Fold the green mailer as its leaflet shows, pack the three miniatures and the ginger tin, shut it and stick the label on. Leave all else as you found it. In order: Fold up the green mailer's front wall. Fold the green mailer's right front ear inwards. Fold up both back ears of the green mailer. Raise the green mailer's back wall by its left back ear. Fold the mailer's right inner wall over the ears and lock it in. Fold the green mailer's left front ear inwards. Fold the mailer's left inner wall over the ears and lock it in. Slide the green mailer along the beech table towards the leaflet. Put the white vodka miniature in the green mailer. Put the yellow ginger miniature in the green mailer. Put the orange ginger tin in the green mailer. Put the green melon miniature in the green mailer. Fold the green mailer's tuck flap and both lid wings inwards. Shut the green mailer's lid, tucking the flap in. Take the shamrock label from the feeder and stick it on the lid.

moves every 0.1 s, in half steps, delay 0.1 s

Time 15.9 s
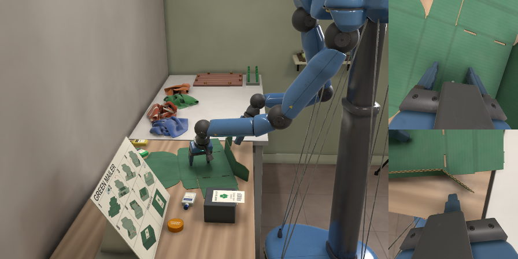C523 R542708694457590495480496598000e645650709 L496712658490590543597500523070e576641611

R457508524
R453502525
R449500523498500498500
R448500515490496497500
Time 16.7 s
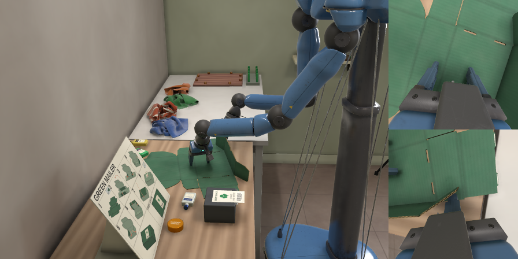C523 R524711700462591485485510598000e623654704 L496712658490590543597500523070e576641611

R461502466481492474500
R470502457489496475500
R477502451497498476500
R487504450503500474500
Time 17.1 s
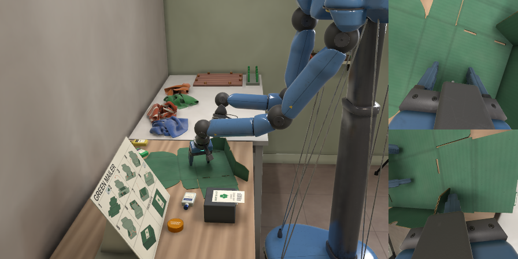C523 R515711693483593469483529594000e604653706 L496712658490590543597500524070e576641611

R497504449507500475500
R507504450510500481500
R517506456513500487500
R524504462513502493500
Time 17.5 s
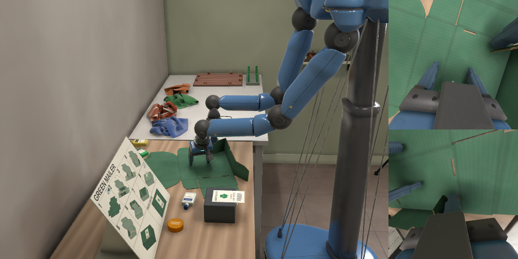C523 R514712682500596473488527596000e594651703 L496712658490590543597500524070e576641611

R527502471510502499500
R518502484506500501500
R500502496
R483504510494500497500
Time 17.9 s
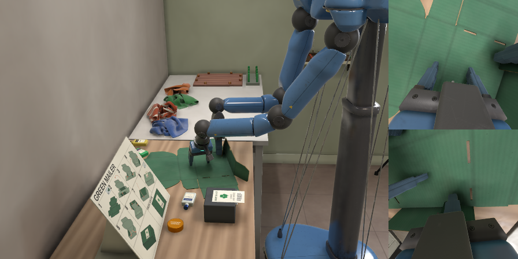C523 R520712675501598481489519598000e597652701 L496712658490590543597500524070e576641611

R471502523490500499500
R470500533488500503500
R476500538487500507500
R483500543489498513500
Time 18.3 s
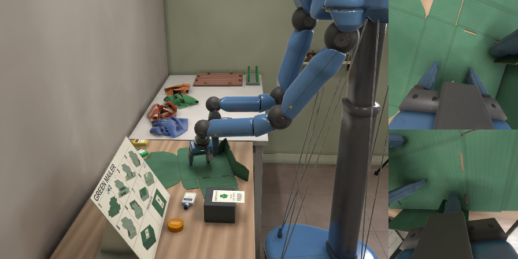C523 R515712680501597475489525596000e594651702 L496712658490590543597500524070e576641611

R491498545492498519500 L500512500
R497498546494500521500 L500494500
R502498542496500522500 L500476500
R503498524 L500474502
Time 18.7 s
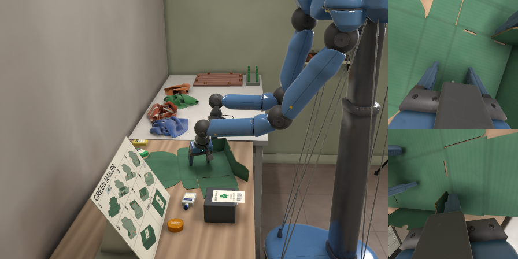C523 R514711689489594468484530594000e600653705 L496712658490590543597500524070e576641611

R503498506500500504500
R502500500 L502498498500498500500
hold
hold
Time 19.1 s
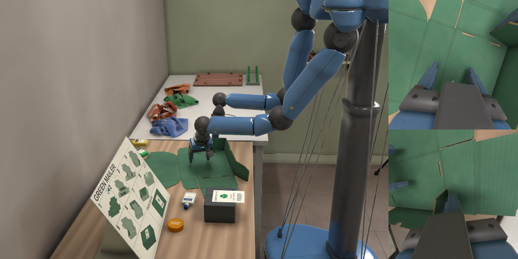C523 R514711693483593467482530594000e603653706 L496709658489590542597500524070e577642610

hold
hold
R502500500
R504498500
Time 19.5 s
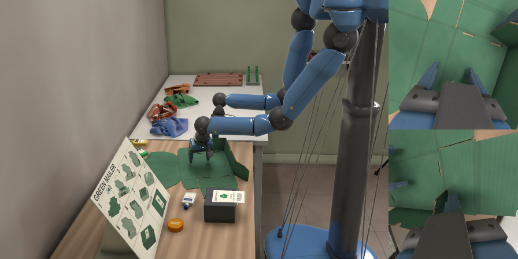C523 R514711693484593467483530594000e603653706 L496709658489590542597500525070e578642610

hold
hold
hold
R477498510508500497500 L501484476494480495460
R452496521519498494500 L499470448489458489460
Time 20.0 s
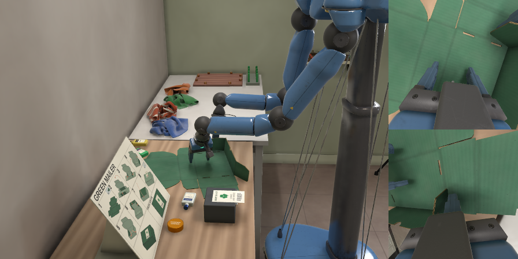C523 R514711693484593467483530594000e604653706 L496709658489590542597500525070e578642610

R441494526523498490500 L496478425486446484460
R439494526525498491500 L489494410484440484500
R437496526525498491500 L488502406484438484460
R437500526525498491500 L490504404484438484460
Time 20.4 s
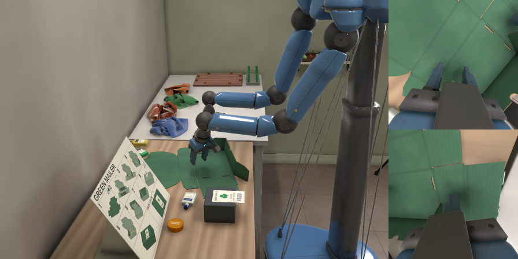C523 R503710698490598482483516597000e588650706 L495704643485595528580495559041e581644607

R439502524523498492500 L490504404484438484470
R441504522521498492500 L490504404484438482500
R444508516519500494500 L492502405484438482500
R449510509515500496500 L492502407482438484500
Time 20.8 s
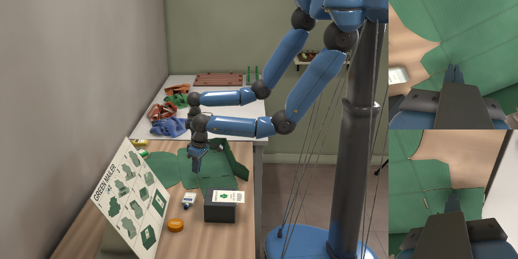C523 R489711703497600500482500598000e570641704 L492705622488599509543497590000e578643604

R457512504508500497500 L493512413484442484500
R466510500 L494520423485450486500
R480506498 L497532451491468493500
L500536484496488498500
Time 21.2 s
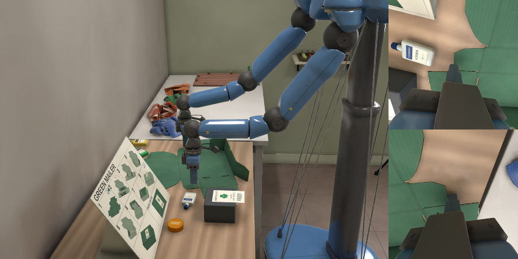C523 R479713705500600507482493598000e555630703 L491708602500600494501506600000e570638600

L502524498
hold
hold
hold
